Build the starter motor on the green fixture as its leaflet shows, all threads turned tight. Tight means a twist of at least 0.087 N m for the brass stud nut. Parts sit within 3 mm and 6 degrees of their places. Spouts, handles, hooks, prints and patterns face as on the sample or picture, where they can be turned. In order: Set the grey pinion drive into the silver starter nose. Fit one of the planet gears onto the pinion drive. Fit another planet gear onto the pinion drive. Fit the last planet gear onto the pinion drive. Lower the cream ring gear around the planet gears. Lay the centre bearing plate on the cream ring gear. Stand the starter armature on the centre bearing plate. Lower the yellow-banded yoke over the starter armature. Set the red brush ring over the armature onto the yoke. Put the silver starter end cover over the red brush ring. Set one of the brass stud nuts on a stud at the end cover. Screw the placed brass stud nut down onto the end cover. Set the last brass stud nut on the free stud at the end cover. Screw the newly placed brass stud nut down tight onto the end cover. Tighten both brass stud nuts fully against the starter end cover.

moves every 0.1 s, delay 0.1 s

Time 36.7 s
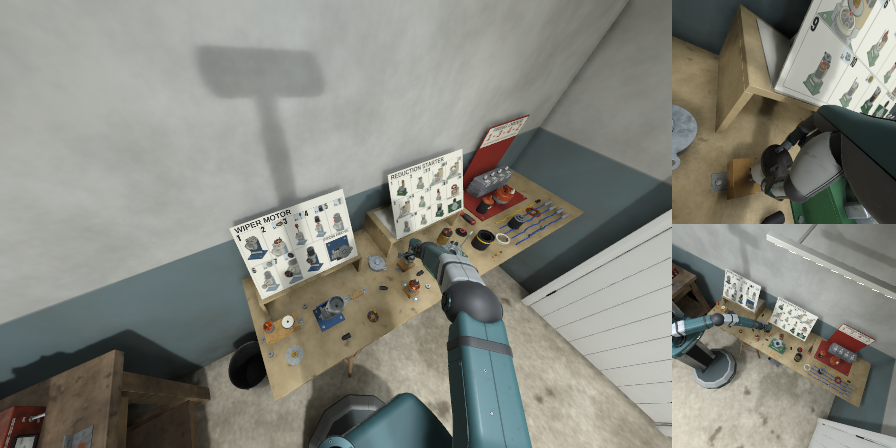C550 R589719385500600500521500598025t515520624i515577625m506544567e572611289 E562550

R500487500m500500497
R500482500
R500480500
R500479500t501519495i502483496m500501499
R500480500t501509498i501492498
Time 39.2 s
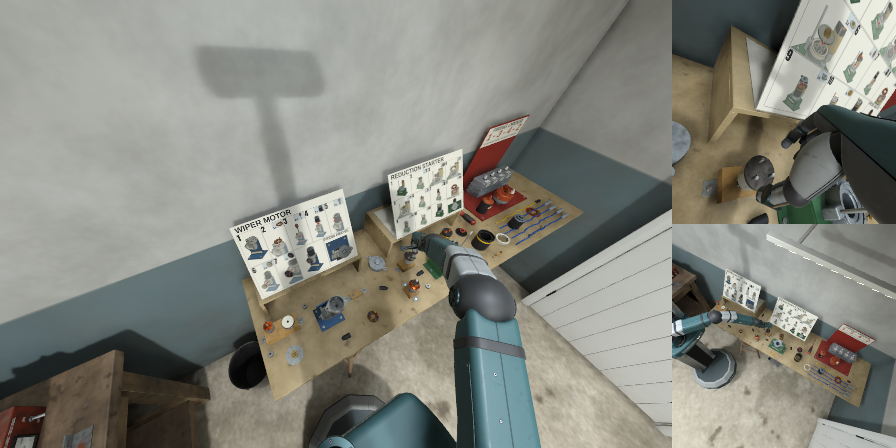C550 R589708385500600500521500598039t515510625i515583625m506544574e572602288 E562550

R500505500
R501504500
R501504499
R500504499
R500504500
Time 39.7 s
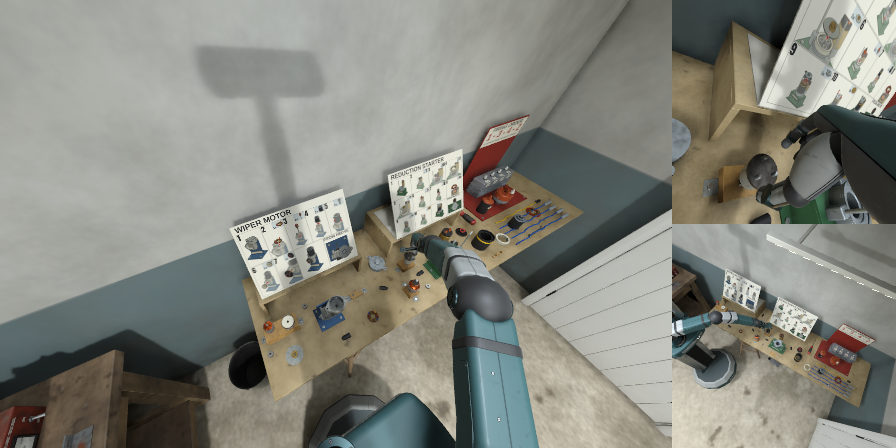C550 R589710385500600500521500598039t515510625i515583625m506544574e572604288 E562550

R500502500
hold
hold
R500505500
R500511500
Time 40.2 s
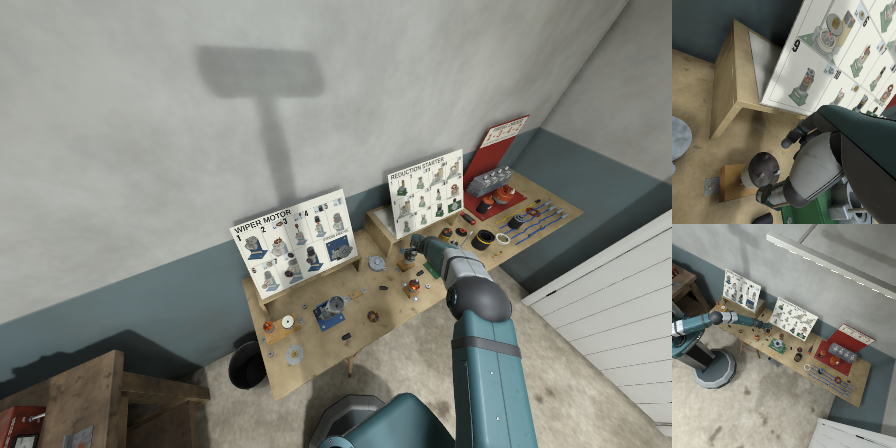C550 R589711385500600500521500598039t515510625i515583625m506544574e572605288 E562550

R500515501
R500514501
R500513500
R500510500
hold
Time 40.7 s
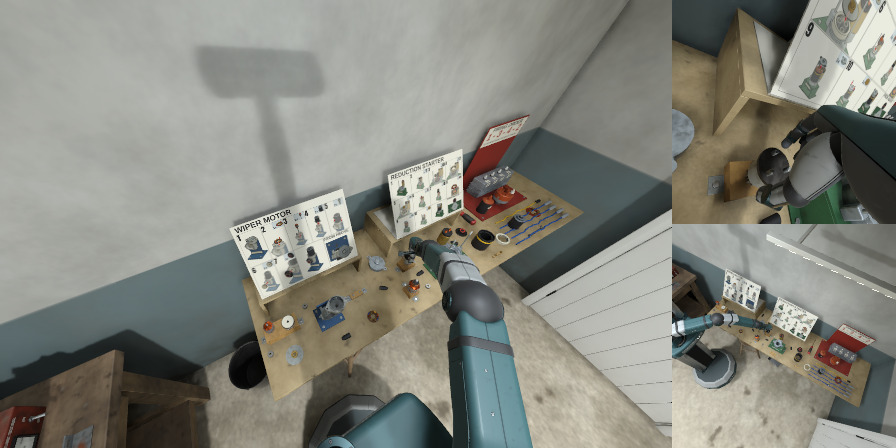C550 R589718386500600500521500598039t515510625i515583625m506544574e572612289 E562550

R500501500
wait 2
Rt500505500i500495500
hold
Ri500495500
Rt500504500i500495500
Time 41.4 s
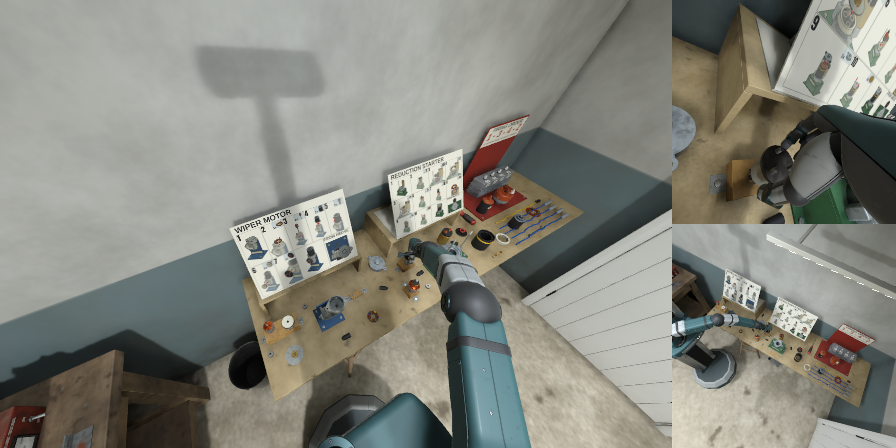C550 R589719386500600500521500598033t515514625i515579626m506544574e572612289 E562550

Ri500495500
Rt500504500i500499500
Rt500500499i500498500
Rt501506499i501492499m500500499
Rt501513498i501485497m500500497
Rt501517497i502482496
Rm500500497
Rt501518497i502483497m500500497
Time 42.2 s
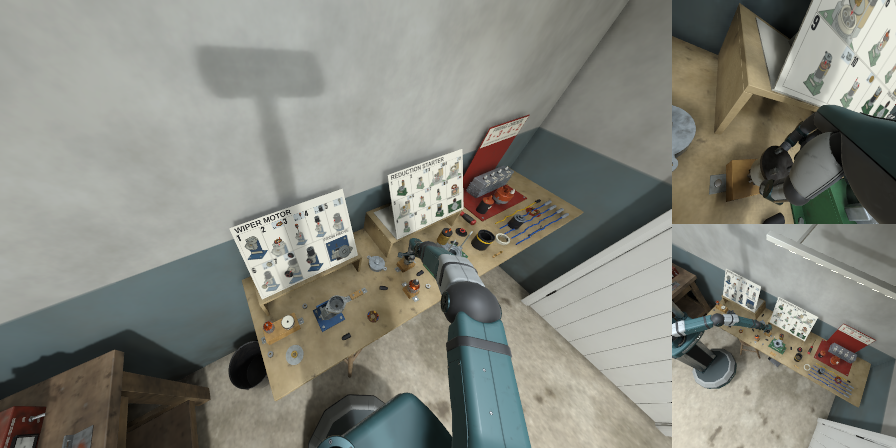C550 R589719386500600500521500598027t515517624i515575625m506544571e572612289 E562550

Rm500500497
Rm500500497
Rm500500497
hold
R501494500m500500497
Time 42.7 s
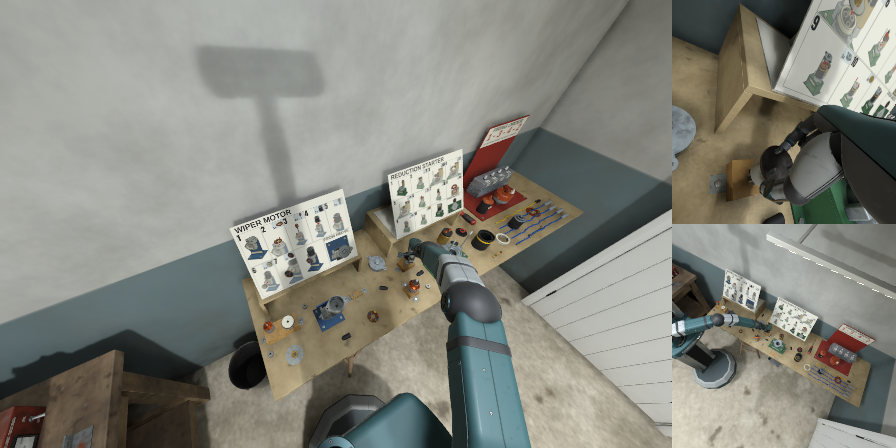C550 R589719386500600500521500598027t515517624i516575625m506544566e572612289 E562550

R501487500
R500482500
R500479499m500501498
R500478499
R500477500
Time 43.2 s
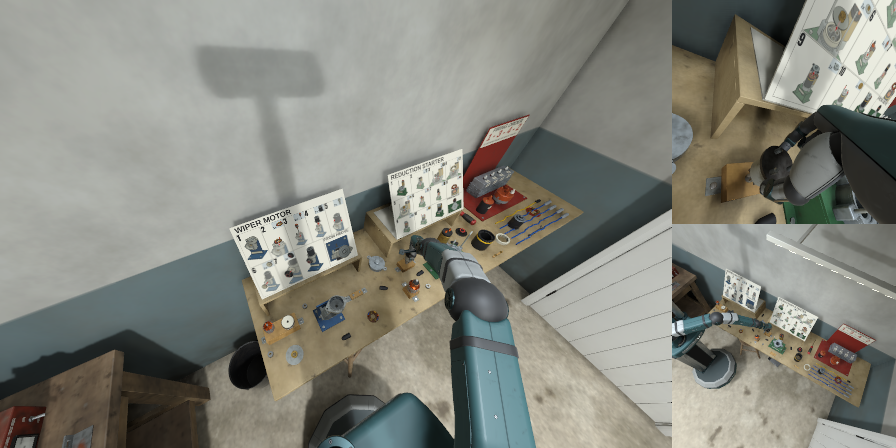C550 R589711385500600500521500598028t515517624i516575625m506545563e572605288 E562550

R500473500
R500470499
R500471499
R500478498
R500487499
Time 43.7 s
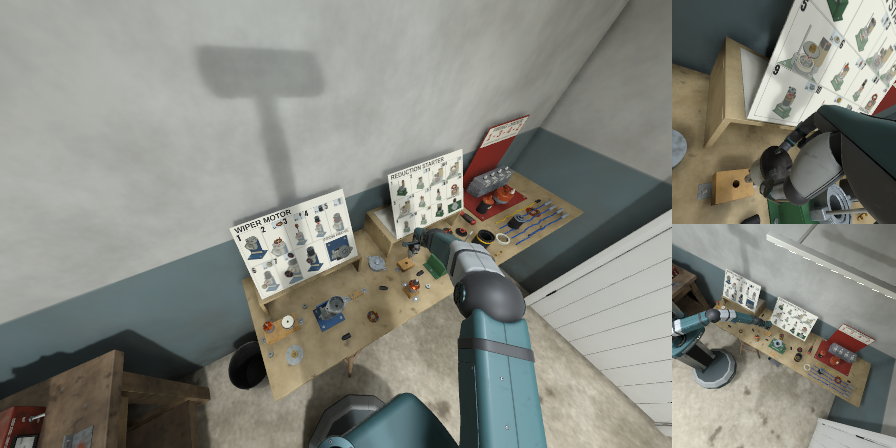C550 R589698385500600500521500598028t515517624i516575625m506545563e571595286 E562550

hold
hold
R500492499
R500484498
R500474494501499499500
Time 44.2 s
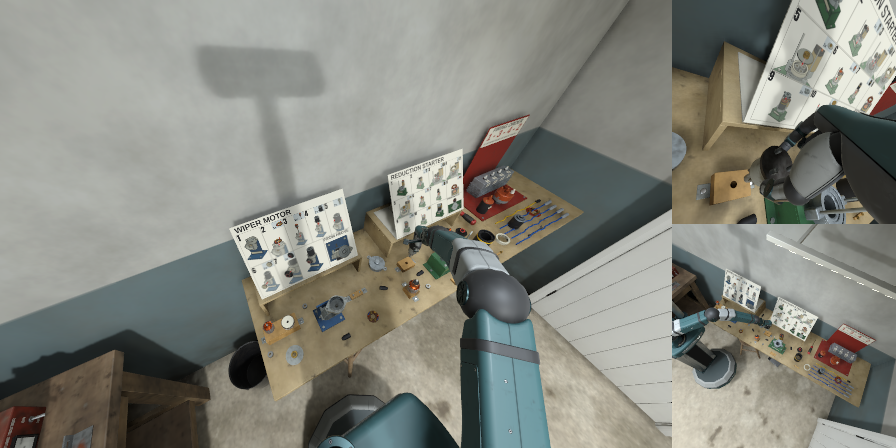C550 R589695385500600500521500598028t515517624i516575625m506545563e571592285 E562550

R501468489
R502460484500500499500
R503456480
R503454478499501500500
R503454477499502500500
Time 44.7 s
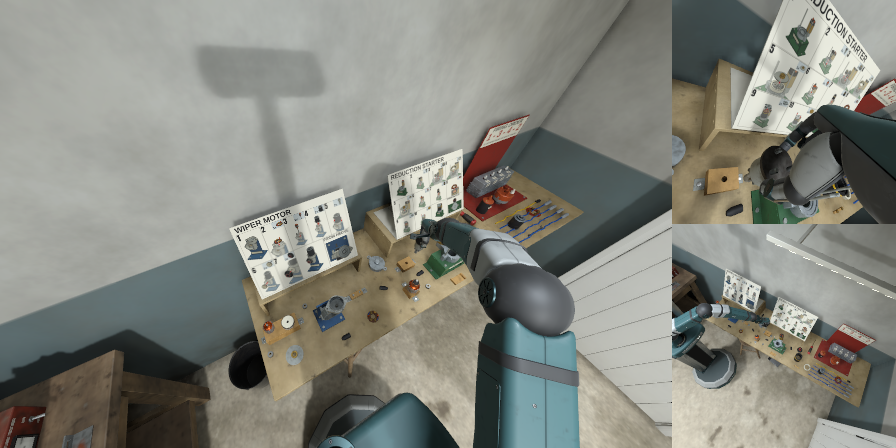C550 R591675377502600500521499598028t515517624i516575625m506545563e570573277 E562550

R503453477
R503454477500502500500
R503459480
R503465483
R503473487499501500500
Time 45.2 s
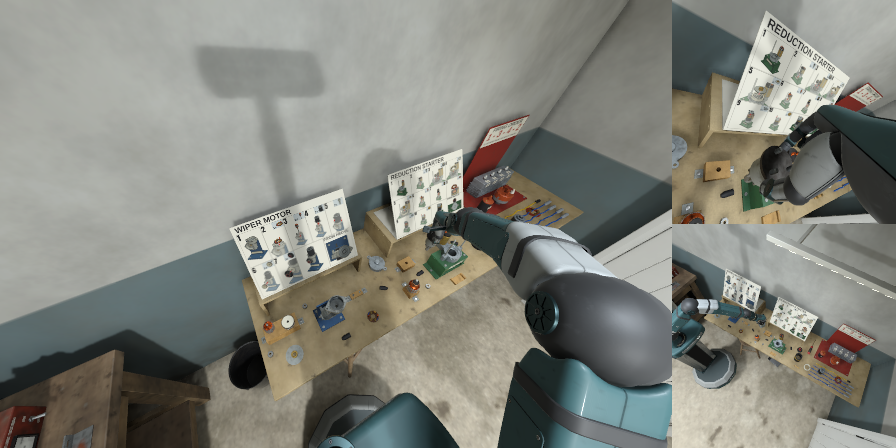C550 R592654366501600501524499597028t515517624i516575625m506545563e569557264 E562550

R502481491
R501490495
hold
hold
hold
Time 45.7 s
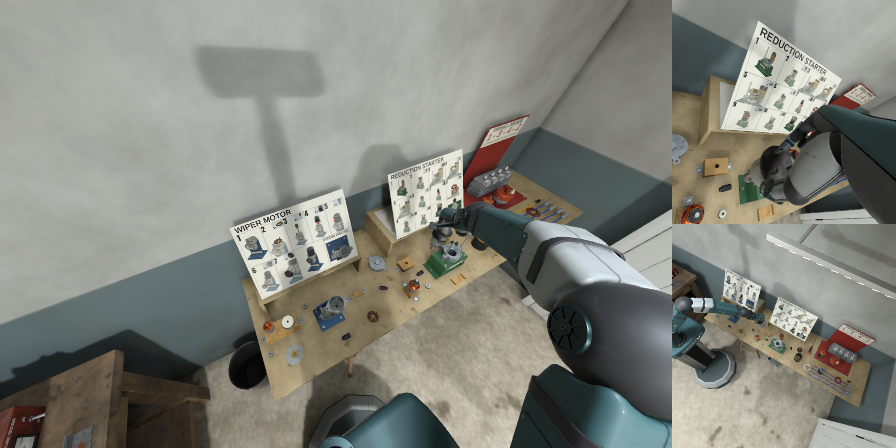C550 R593649364501600500524500597028t515517624i516575625m506545563e568554260 E562550

B503500500
B514500500
B529500499
B543500499
B553500498
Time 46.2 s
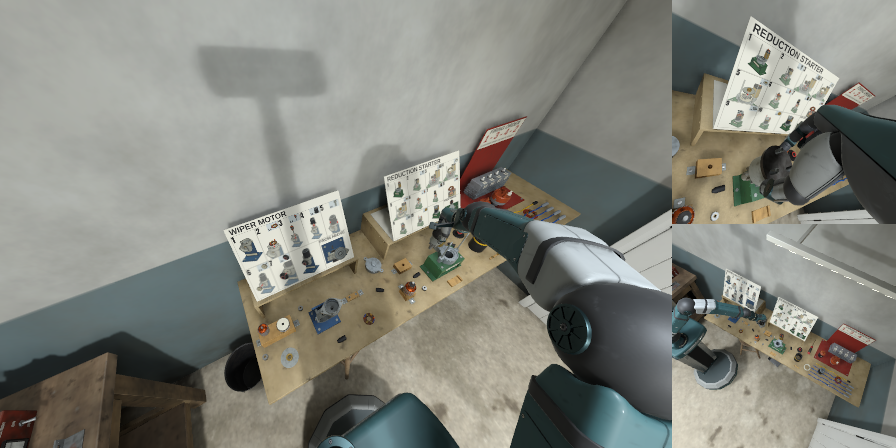C550 R593649364502600500524499597028t515517624i516575626m506545563e569554260 E562550

Rt502517497 B560500498
B562500498
B559500498
B552500498
B542500498
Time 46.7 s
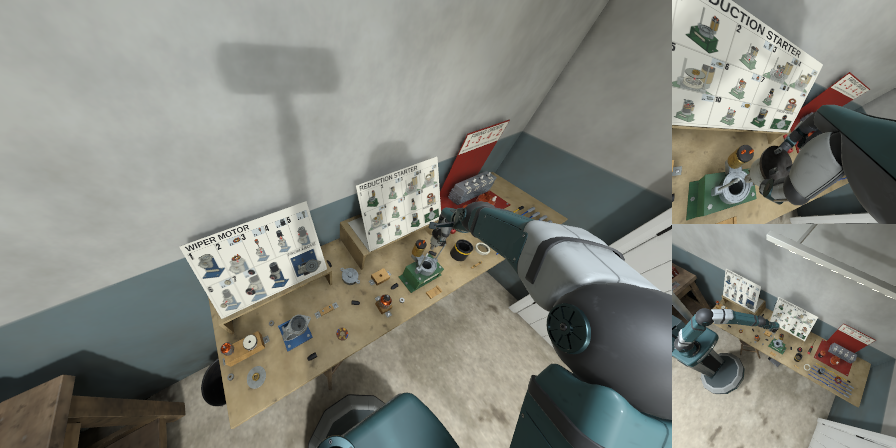C550 R592650364501600500524500597028t515517624i516575625m506545563e568554260 E562550

B528500499
B513500500
hold
hold
hold
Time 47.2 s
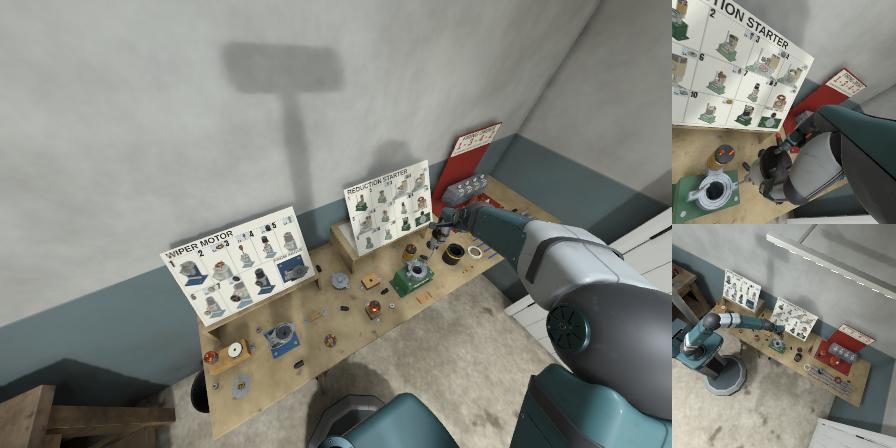C550 R593649364501600500524500597028t515517624i516575625m506545563e569554261 E562550

hold
hold
hold
hold
hold
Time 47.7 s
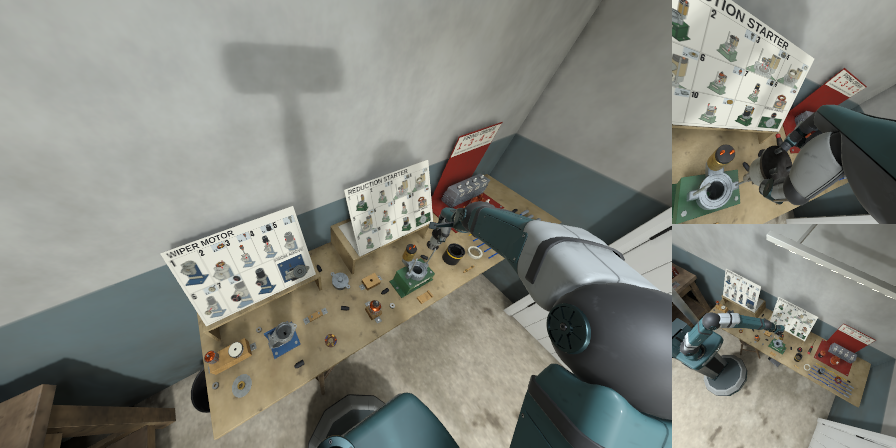C550 R593649364501600500524500597028t515517624i516575625m506545563e569554260 E562550

hold
R500505501
R500513503
R500523505
R500528505
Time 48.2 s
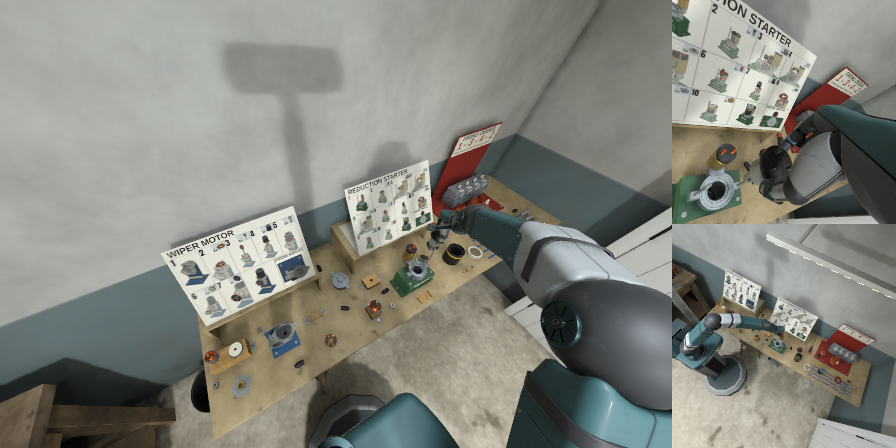C550 R593655365501600500524500597028t515517624i516575625m506545563e569557263 E562550

R500527503
R500523500
R500520499
R500519499
R500518500
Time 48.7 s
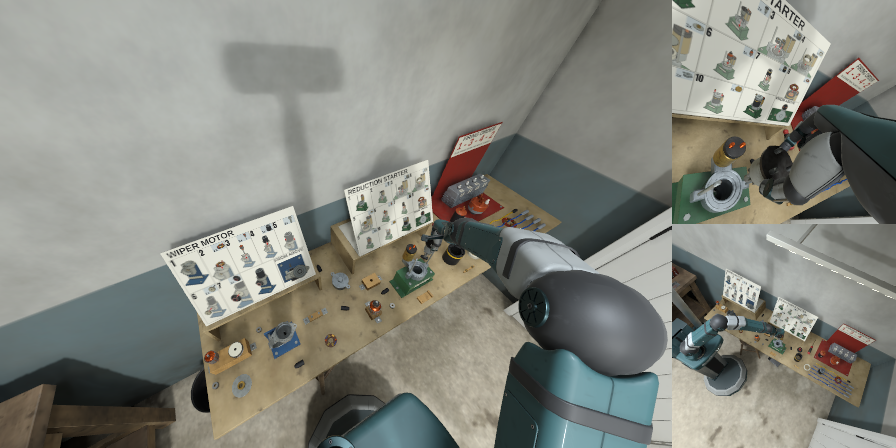C550 R593668366501600500524500597028t515517624i516575626m506545563e570562269 E562550

R500518500
R500518499
R500518499
R500519499
R500518500
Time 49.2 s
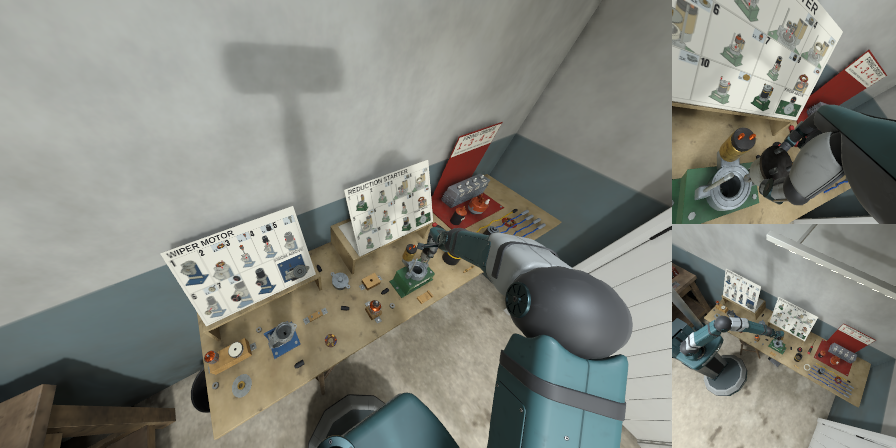C550 R593678366501600500524500597028t515517624i516575626m506545563e571568273 E562550

R500518500
R500518500
R500517499
R500514499
R500508499
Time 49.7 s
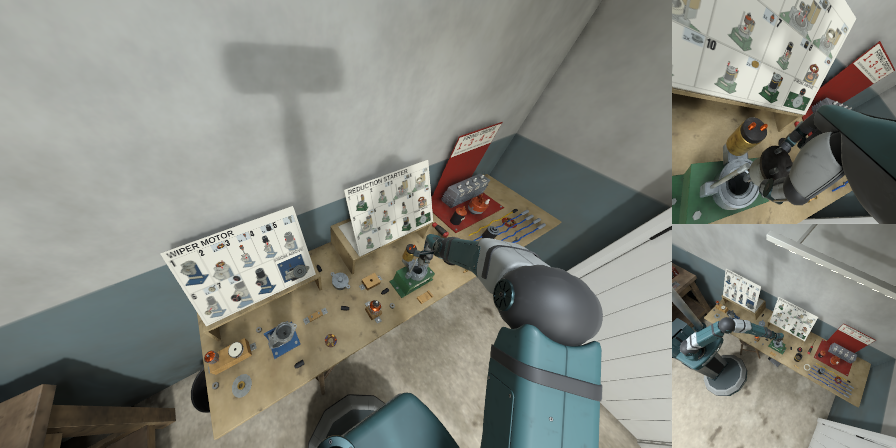C550 R593688366501600500524500597028t515517624i516575626m506545563e572573276 E562550

hold
hold
hold
hold
R499504500500499499500
R498509500500498499500
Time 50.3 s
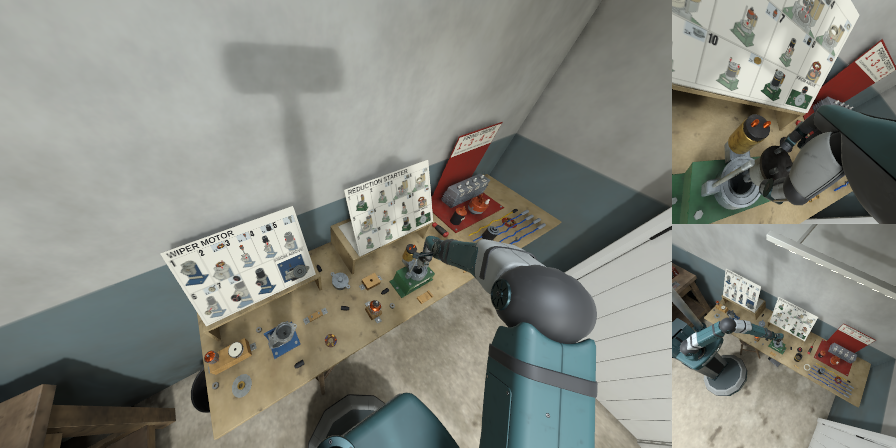C550 R593689366502600500524499597028t515517624i516575626m506545563e573574277 E562550

R499515499
R500517500
R500519499
R500520500
R500520499
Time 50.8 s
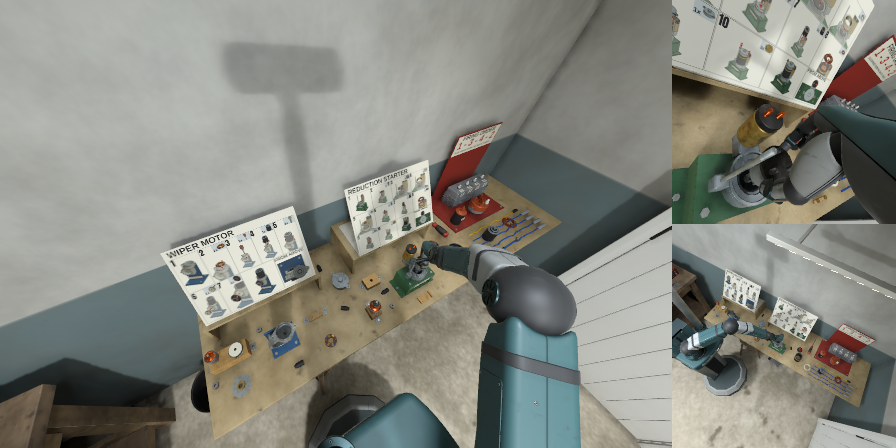C550 R592699366502600500523500597028t516517624i516575626m506545563e573581280 E562550

R500519499
R500518499
R500516500
R500511500
R500506500
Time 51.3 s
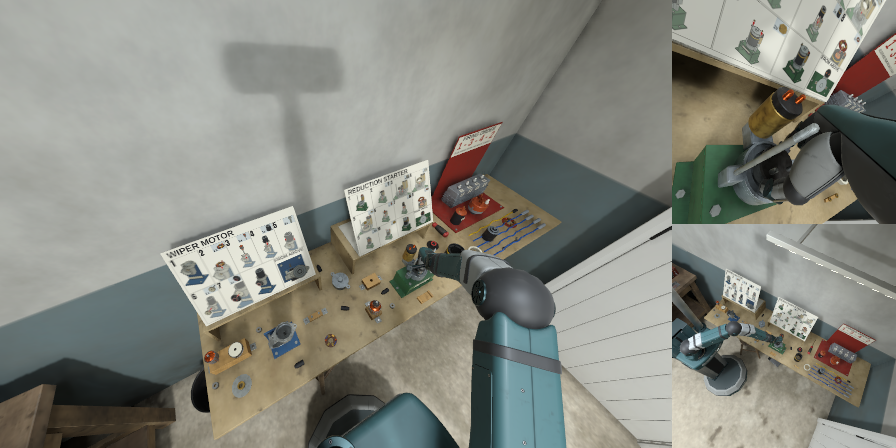C550 R592709366502600500523500597028t515517624i516575626m506545563e574588283 E562550

R500501500
R500500499
hold
hold
Rt501513498i501487497
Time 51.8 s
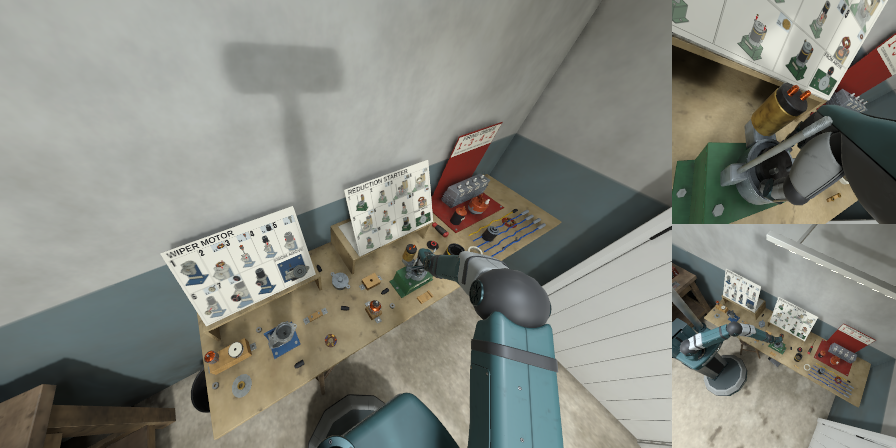C550 R592710366502600500523499597028t515517624i516575625m506545563e574588283 E562550

R500499499t500504500i500495500
Rt500499500i500501500
Rt500497500i500503500
Rt500494500i500504500
Rt500493500i500506500m500499505
Rt500493500m500499506
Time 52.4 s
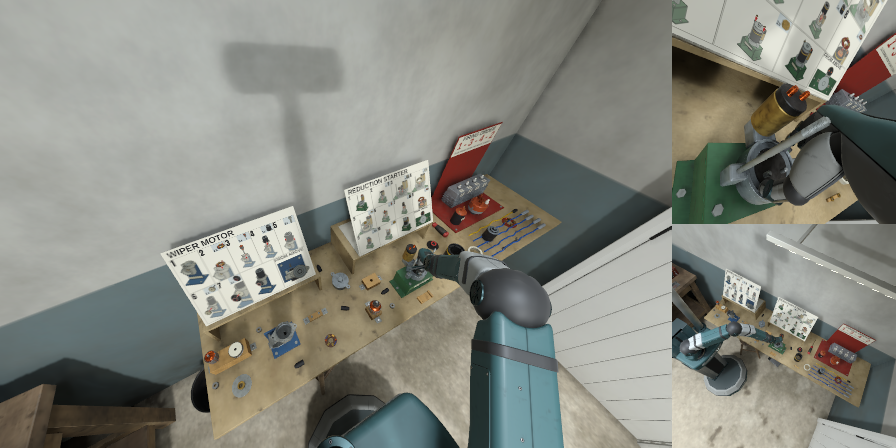C550 R592709366502600500523499597031t516515624i515579626m506545563e574588283 E562550

Rt500493500m500500506
Rt500498500i500503500m500500506
Rt500501500i500503500m500500505
Rt500502500i500504500
Rt500502500m500500502
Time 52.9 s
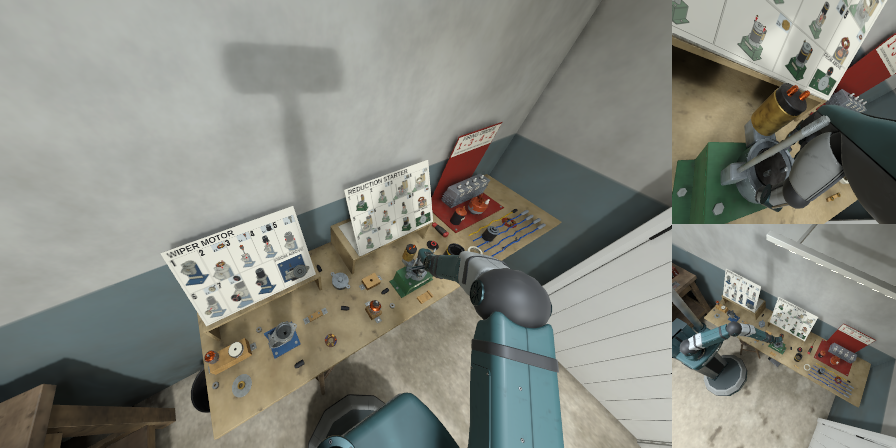C550 R592709366502600500523499597037t515510624i515580626m506544573e574588283 E562550

R500499501
R500492501i500505499
R500483501i500503499
R500471500i500499500
R500463499499500500500
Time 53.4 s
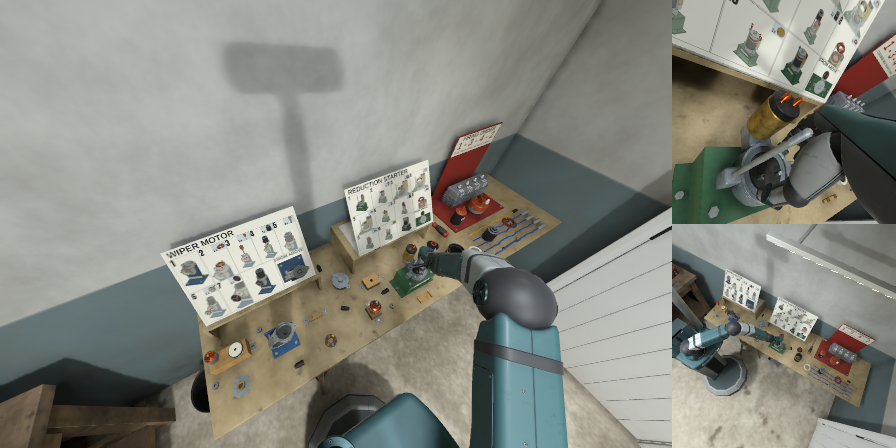C550 R592703366502600500523499597038t515511624i515584625m506544574e574583281 E562550

R500458499
R500457499i500499500
R500457499
R500457500
R500457500
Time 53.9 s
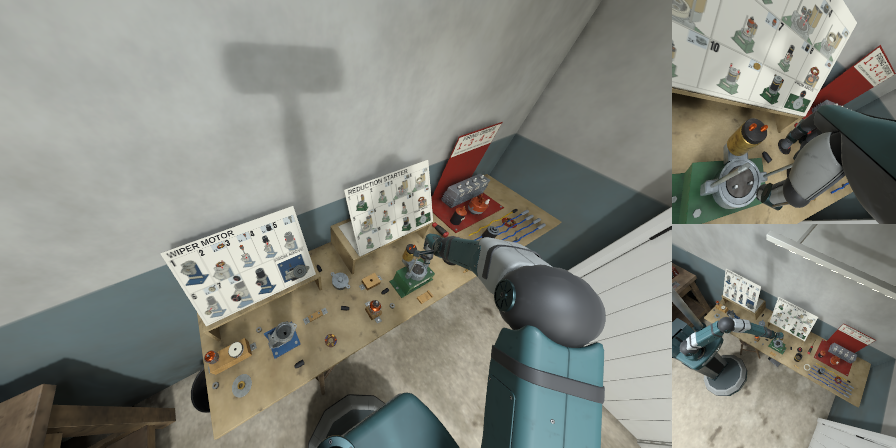C550 R592681366502600500523500597037t515511624i515582625m506544574e572569274 E562550

R500456500
R500457500
R500460500
R500468500
R500476500
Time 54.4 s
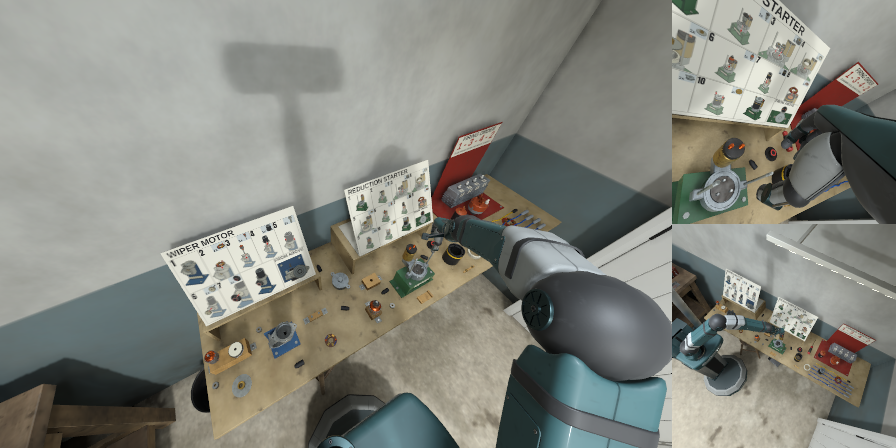C550 R592660366502600500523500597037t515511624i515582625m506544574e569559266 E562550

R500487500
hold
hold
hold
R495502496500498499500t500512500i500488500
R488503492500495497500
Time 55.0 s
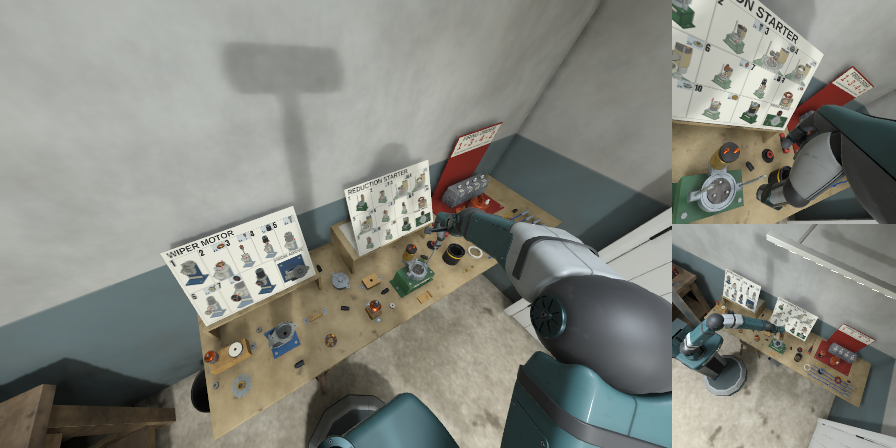C550 R592657365503600499522500598033t515513624i515580625m506544574e569557264 E562550

R478506487499491496500t500511500i500488500
R471507484499488494500t500501500i500498500
R464509480499485493500t500506499i501493499m500500498
R461510478500483492500t500499500i500498500m500499500
R460511477500483492500t500506499i500492499m500500499
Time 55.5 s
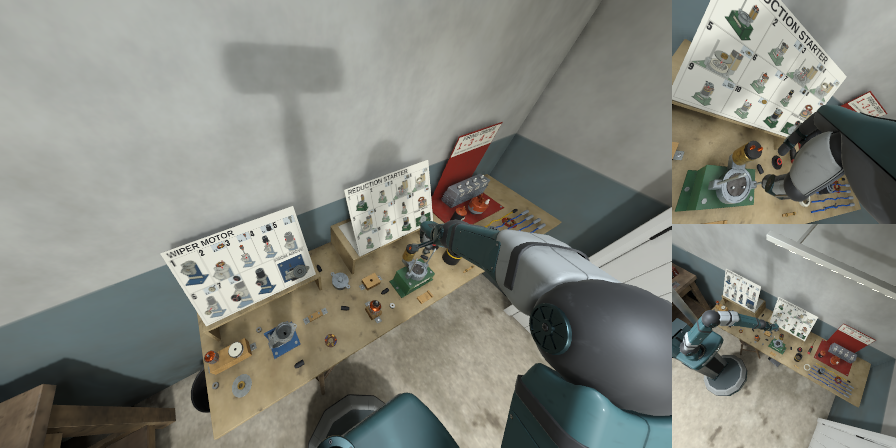C550 R577661356514599501499499600016t516525624i516567625m506544573e563552260 E562550

R460510477500483492500t499501500i499501500m500500501
R461510478500483492500t500505499i500496499
R461510478501483492500t500499501i500504501
R461511477502483493500i500503501m500500501
R460510477502483493500
